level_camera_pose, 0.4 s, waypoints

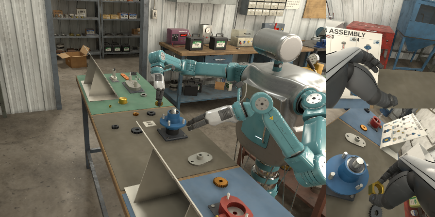R 9 500 1215, -1 100 0, 7 0 -100, 15, tips 15 26 124, 15 67 125, 7 45 63. L 151 423 856, -47 64 61, 79 0 61, 70, tips 15 -4 125, 21 -90 126, 4 -90 125. Base. Camera 657, 2 40 92, 100 -6 0
R502625554499600500507500400015t500500500i500500500m500500500 L538606464453564561579500561070t500500500i500500500m500500500 B500500500

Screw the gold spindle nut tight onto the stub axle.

R510620550500600501531501405000t500519494i503481494 L538606464453564561579500561071
